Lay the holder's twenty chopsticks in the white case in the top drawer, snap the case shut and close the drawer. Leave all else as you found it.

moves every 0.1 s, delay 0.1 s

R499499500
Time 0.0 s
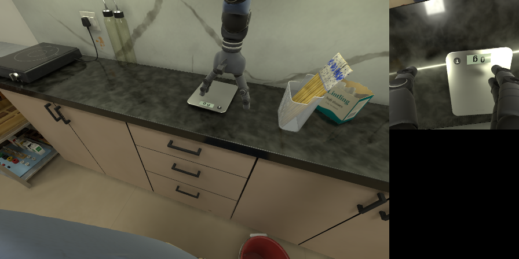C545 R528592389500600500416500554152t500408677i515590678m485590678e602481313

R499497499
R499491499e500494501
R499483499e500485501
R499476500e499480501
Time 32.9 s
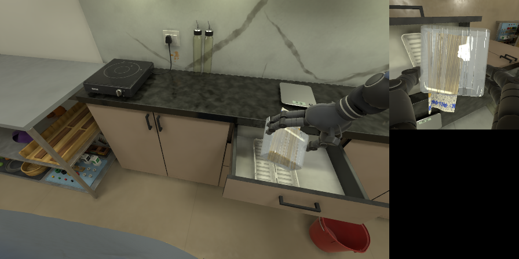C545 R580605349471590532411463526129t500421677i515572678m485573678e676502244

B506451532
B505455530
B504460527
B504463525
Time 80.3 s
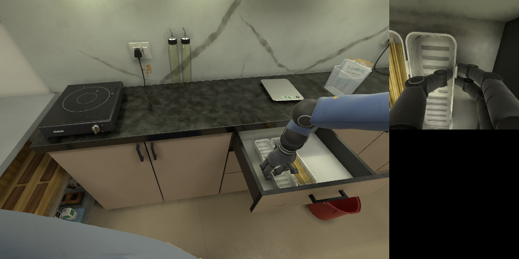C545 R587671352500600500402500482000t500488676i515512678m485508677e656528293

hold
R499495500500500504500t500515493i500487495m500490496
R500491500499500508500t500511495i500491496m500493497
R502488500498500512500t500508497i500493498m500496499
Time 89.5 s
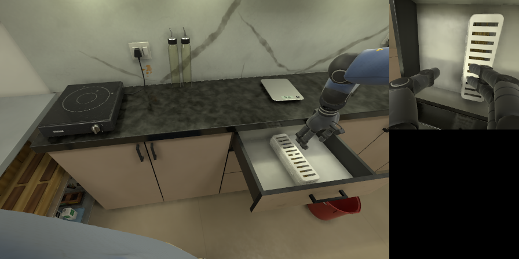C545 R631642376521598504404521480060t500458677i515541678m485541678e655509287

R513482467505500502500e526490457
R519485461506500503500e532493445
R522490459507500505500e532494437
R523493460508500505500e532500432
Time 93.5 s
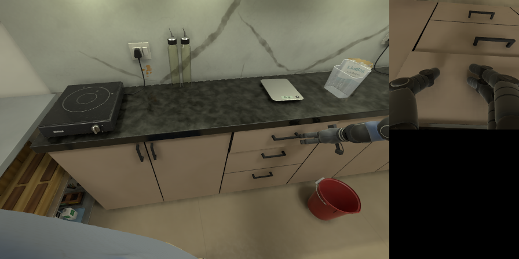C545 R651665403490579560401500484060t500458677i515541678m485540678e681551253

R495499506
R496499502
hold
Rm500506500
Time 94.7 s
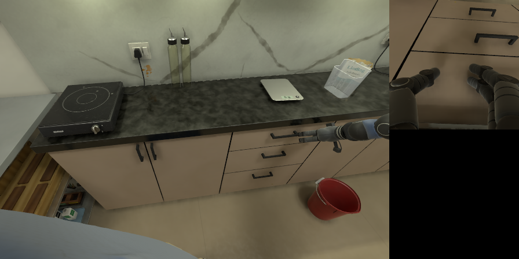C545 R650665405490579561401500485060t500458677i515541678m485540678e680552256

R500485473t500481500i500519500m500532498
R501483467m500529496
R504481464m500510498e510490466
R504481463m500493501e509487464
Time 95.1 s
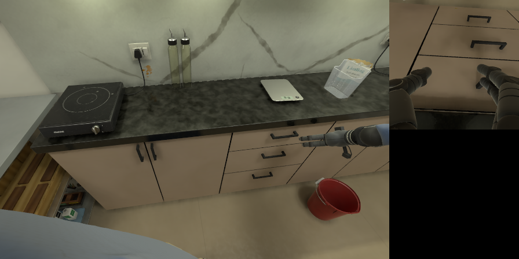C545 R652659392491579561401501485105t500439677i515559679m485573676e684548245

R504481463m500488502
R504481464m500490502
R504482468
R503486473
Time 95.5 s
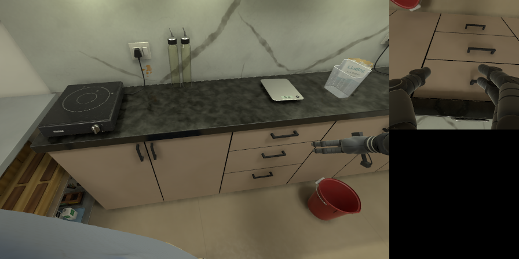C545 R654651376491579561401501485101t500438677i515560678m485562678e688543228

R502489481
R500493489
R500497495
hold
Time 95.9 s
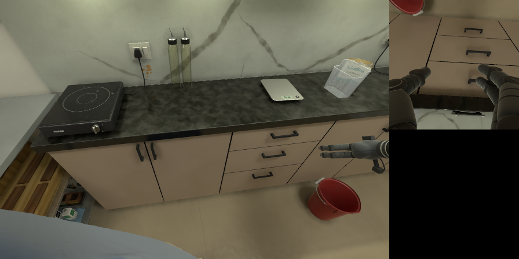C545 R655647369491579561401500485100t500438677i515561678m485561678e690541218

hold
hold
hold
hold
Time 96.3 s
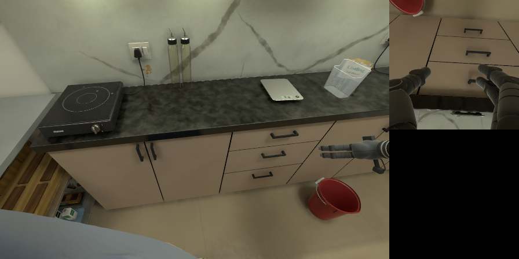C545 R655647369491579561401500485100t500438677i515561678m485561678e690541218

hold
hold
hold
hold
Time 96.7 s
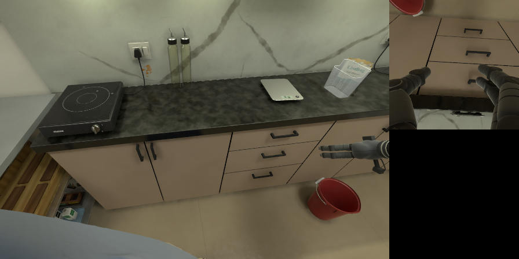C545 R655647369491579561401500485100t500438677i515561678m485561678e690541218

hold
hold
hold
hold
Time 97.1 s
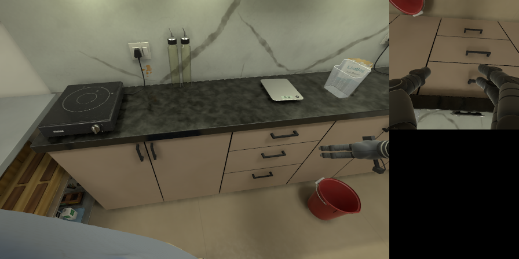C545 R655647369491579561401500485100t500438677i515561678m485561678e690541218

done
